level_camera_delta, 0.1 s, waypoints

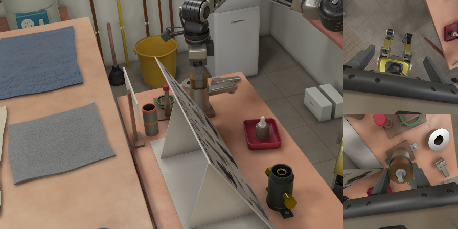R 22 735 1171, 0 100 0, 1 0 100, 49. L 500 491 914, 0 100 0, -86 0 51, 110. Base. Camera 855, -4 59 81, 100 8 0

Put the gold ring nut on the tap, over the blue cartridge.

R500502500500598500490 L499500500 B500500500
